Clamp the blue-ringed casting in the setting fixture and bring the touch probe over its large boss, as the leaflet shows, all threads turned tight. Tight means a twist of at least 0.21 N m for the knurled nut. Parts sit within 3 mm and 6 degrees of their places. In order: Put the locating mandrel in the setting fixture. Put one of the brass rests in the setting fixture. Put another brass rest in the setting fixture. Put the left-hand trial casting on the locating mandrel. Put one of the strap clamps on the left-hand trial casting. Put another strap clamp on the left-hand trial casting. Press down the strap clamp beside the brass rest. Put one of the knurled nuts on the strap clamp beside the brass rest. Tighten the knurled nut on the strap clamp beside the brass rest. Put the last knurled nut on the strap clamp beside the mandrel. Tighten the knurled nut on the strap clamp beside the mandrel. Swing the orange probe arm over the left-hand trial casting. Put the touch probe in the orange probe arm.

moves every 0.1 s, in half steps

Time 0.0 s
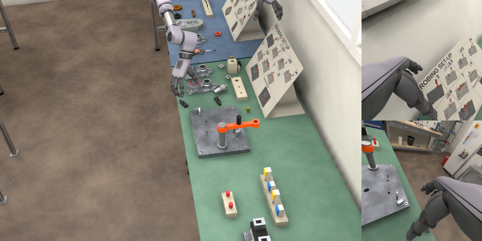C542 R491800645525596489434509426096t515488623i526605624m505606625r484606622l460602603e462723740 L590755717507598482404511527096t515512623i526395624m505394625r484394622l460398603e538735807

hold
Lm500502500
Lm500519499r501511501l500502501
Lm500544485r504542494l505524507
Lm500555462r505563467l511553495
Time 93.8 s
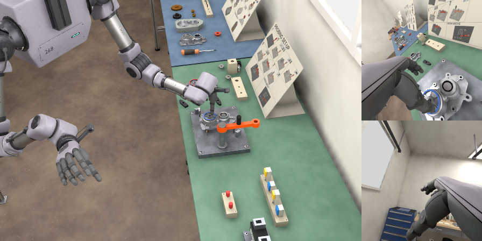C542 R426718441560544433493420441096t515488623i526605624m505606625r484606622l460602603e325748510 L517803615501600496490496401082t515500625i525405625m505401625r489460566l473462560e440751623

L513512586496550499500t500490500i499510500m500510500
L514514591496556499500t500490500i499511500m500511500
L514518591498560499500t500489500i499511500m500511500
L511524589500560497500t500489500i499511500m500511500
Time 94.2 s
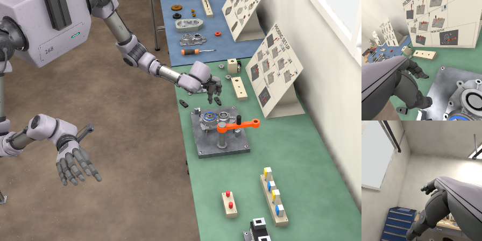C542 R426718441560544433493420441096t515488623i526605624m505606625r484606622l460602603e325748510 L520806635499600495449495414055t515487625i524419625m505414625r489460566l473462560e434752648

L510528586501560498500t500489500i499511500m500511500
L513532583503558497500t500492500i500505500m500511500
L514534581504558495500t500498500i500505500m500507500
L510536577504556495500t500497500i500503500m500505500
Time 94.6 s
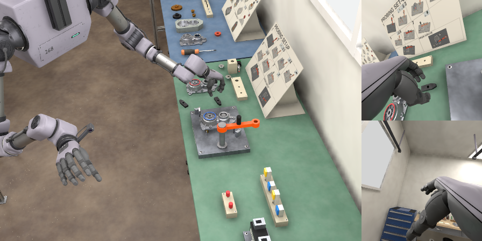C542 R426718441560544433493420441096t515488623i526605624m505606625r484606622l460602603e325748510 L523813653499600498417498444037t515479625i523427625m505426625r489460566l473462560e430745671

L507532565503548497500m500501500
L508524549503536497500t501490498i500505499m500505499r500499498l500500498
L507516532501524498500t500500499i500501500m500501500r500499500l500501500
L501510517t500501500m500502500r500500501
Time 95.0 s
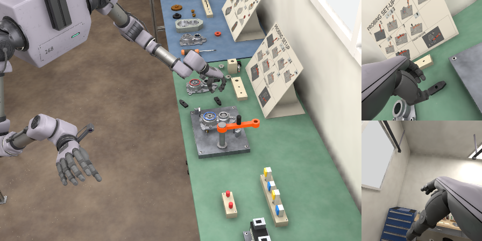C542 R426718441560544433493420441096t515488623i526605624m505606625r484606622l460602603e325748510 L524818662499600500406500466029t515474623i522431625m505429625r489459565l473463559e429739680

L500502506l500500501
Li500499500
hold
L500504497
L502514489
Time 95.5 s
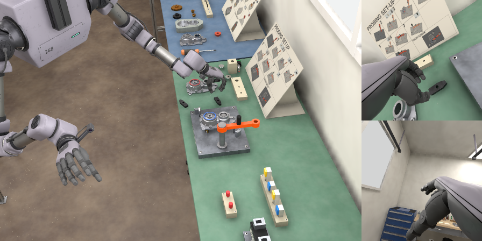C542 R426718441560544433493420441096t515488623i526605624m505606625r484606622l460602603e325748510 L524818662500600500406500466032t515477624i523430625m505430625r489460566l473462560e429739681

L507524480501502498500
L511528475
L510532477
L506532484498500499500
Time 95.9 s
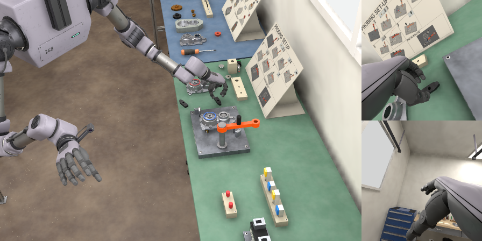C542 R426718441559544433493419441096t515488623i526605624m505606625r484606622l460602603e325748510 L526824658500600500406500467032t515477624i523430625m505430625r489460566l473462560e430744672

L502530491
L500524497
L501516498
L500510500
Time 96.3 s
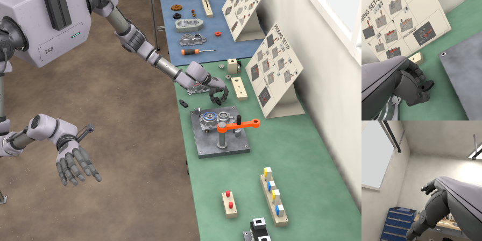C542 R426718441560544433493419441096t515488623i526605624m505606625r484606622l460602603e325748510 L526830656501600500406501467032t515477624i523430625m505430625r489460566l473462560e431746668

hold
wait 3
L502498501
hold
L502500501
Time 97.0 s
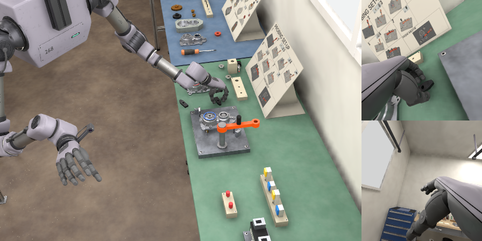C542 R426718441560544433493420441096t515488623i526605624m505606625r484606622l460602603e325748510 L526830657501600500406501467032t515477624i523430625m505430625r489460566l473462560e431746667

hold
L500500500
hold
Lt500496500i500504500m500504500
Lt500495500i500505500m500505500
Li500505500m500505500
Lt500496500i500505500m500505500
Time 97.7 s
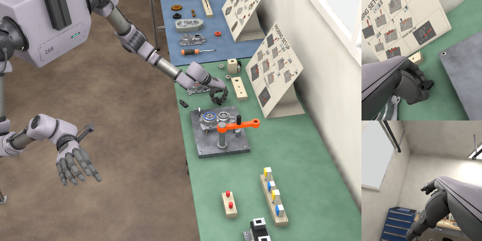C542 R426718441560544433493420441096t515488623i526605624m505606625r484606622l460602603e325748510 L526830657501600500406501467023t515472624i522434625m505434625r489460566l473462560e431746667

Lt500496500i500505500m500505500
Lt500496500i500505500m500505500
Lt500501500i499505500m500505500
Lt500494499i500503499m500503499r500500499
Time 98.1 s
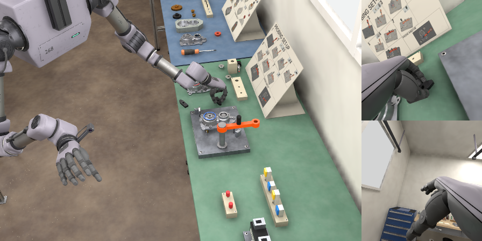C542 R426718441560544433493420441096t515488623i526605624m505606625r484606622l460602603e325748510 L526830657501600500406501467017t515471625i522438626m505439626r489460566l473462560e431746667

Lt501484495i499507497m500506496r500500497l500500498
Lt503473491i499510496m500509495
Lt503474490i499511496m500510495r500500497l500500497
Li499513496m500512495r500500497
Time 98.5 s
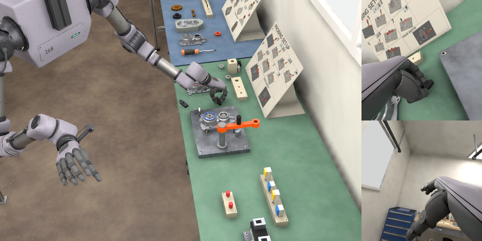C542 R426718441560544433493420441096t515488623i526605624m505606625r484606622l460602603e325748510 L526830657501600500406501467014t515468624i522439625m505439625r489460563l473462557e431746667

Lr500500497l500500498
Lr500500497l500500498
Lr500500497l500500498
L500486500
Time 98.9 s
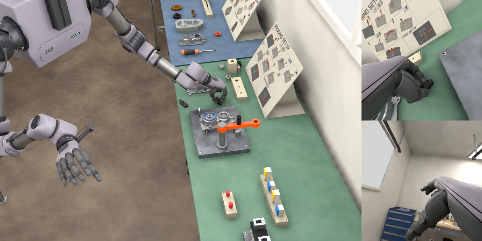C542 R426718441560544433493420441096t515488623i526605624m505606625r484606622l460602603e325748510 L526830657501600500406501467014t515468624i522439626m505439625r489460560l473462555e431746667

L498464499i499514495r500499497l500499498
L487444481
L467436456502500501500
L450436430500498503500r500499499l500499498
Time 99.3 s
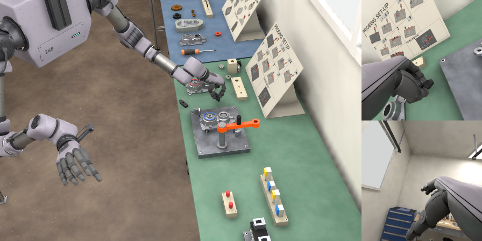C542 R426718441560544433493420441096t515488623i526605624m505606625r484606622l460602603e325748510 L523819652501600500406501467014t515468624i522439626m505439625r488459557l473461553e427744674

L440438419500498503500
L436444412502496501500
L435454410500492500500
L442468418499492502500
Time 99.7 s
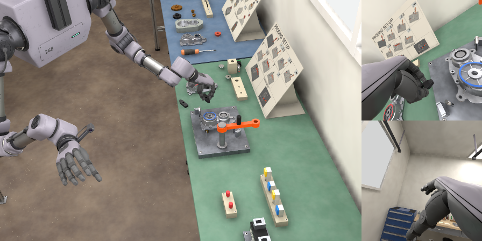C542 R426718441560544433493419441096t515488623i526605624m505606625r484606622l460602603e325748510 L509807634501600501407501463014t515468624i522439626m505439625r488458556l472461551e416749667

L454480437499494502500
L470494458500496500500
L487510481500498500500
L498512496
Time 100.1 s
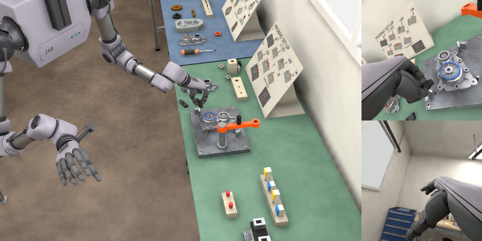C542 R426718441559544433493419441096t515488623i526605624m505606625r484606622l460602603e325748510 L503806624501600500408501460014t515468624i522439626m505439625r488458556l472461551e410753657

L502506501
L500502500
hold
hold
L500502500
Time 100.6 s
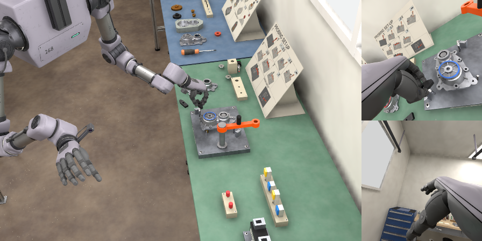C542 R426718441560544433493420441096t515488623i526605624m505606625r484606622l460602603e325748510 L503807624500600500408501460014t515468624i522439626m505439625r488458556l472461551e410753657

L500506500502502501500
L500510497503502500500
L500512497503502500500
L500510497
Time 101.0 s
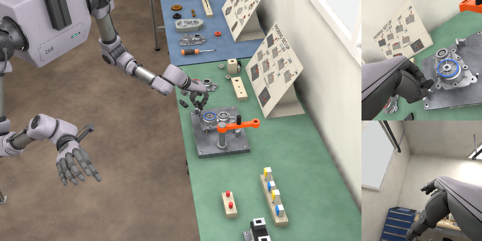C542 R426718441560544433493419441096t515488623i526605624m505606625r484606622l460602603e325748510 L503809624500600502408501461014t515468624i522439626m505439625r488458556l472461551e409754656

L502506501
L502506501
L500506500
L500508500
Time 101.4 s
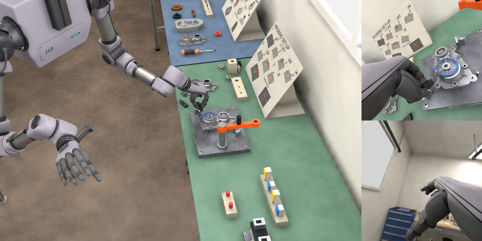C542 R426718441560544433493420441096t515488623i526605624m505606625r484606622l460602603e325748510 L503810624500600502408501461014t515468624i522439626m505439625r488458556l472461551e409754655

L500508500
L500508500
L500508500
L500510500
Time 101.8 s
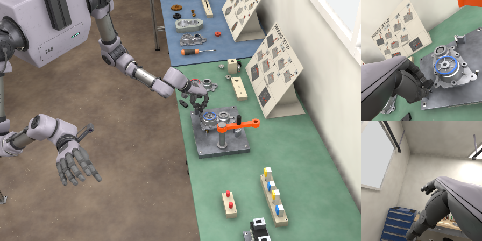C542 R426718441560544433493420441096t515488623i526605624m505606625r484606622l460602603e325748510 L503812624500600502408501461014t515468624i522439626m505439625r488458556l472461551e409754655

L500510500
L500510500
L500508500
L500508500
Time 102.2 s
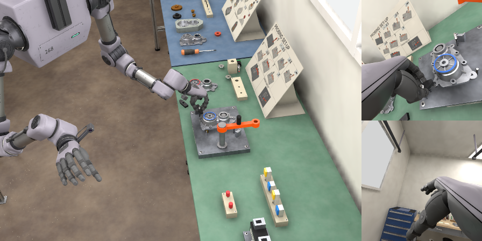C542 R426718441560544433493420441096t515488623i526605624m505606625r484606622l460602603e325748510 L503814624500600502408501461014t515468624i522439626m505439625r488458556l472461551e409754654

L500510500
L500510500
L500510500
hold
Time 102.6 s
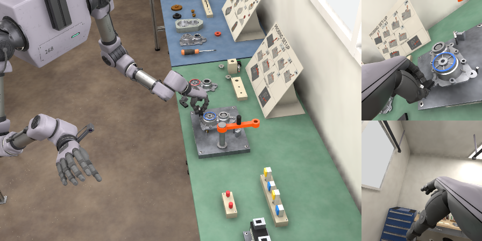C542 R426718441560544433493420441096t515488623i526605624m505606625r484606622l460602603e325748510 L503816624500600502408501461014t515468624i522439626m505439625r488458556l472461551e409754654

L500498500
hold
L500500500
hold
